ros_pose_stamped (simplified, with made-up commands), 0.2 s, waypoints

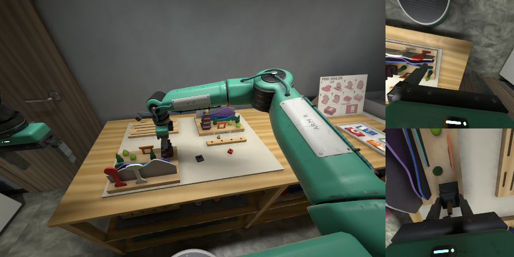R 592 47 124, 0 1 -100, 100 1 0, 43. L 431 365 255, 0 0 -100, 0 100 0, 110. Base. Head -9 39. Camera 139 -12 567, 76 -13 -63, -16 -99 0
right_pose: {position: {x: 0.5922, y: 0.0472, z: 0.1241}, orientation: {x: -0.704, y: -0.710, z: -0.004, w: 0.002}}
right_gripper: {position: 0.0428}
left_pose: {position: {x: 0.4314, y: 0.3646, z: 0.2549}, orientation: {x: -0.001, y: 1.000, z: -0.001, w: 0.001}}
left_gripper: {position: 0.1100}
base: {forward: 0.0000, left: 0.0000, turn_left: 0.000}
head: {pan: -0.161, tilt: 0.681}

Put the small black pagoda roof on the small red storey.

right_pose: {position: {x: 0.5930, y: 0.0472, z: 0.1241}, orientation: {x: -0.704, y: -0.710, z: -0.004, w: 0.002}}
right_gripper: {position: 0.0578}
left_pose: {position: {x: 0.4316, y: 0.3647, z: 0.2548}, orientation: {x: -0.001, y: 1.000, z: -0.001, w: 0.001}}
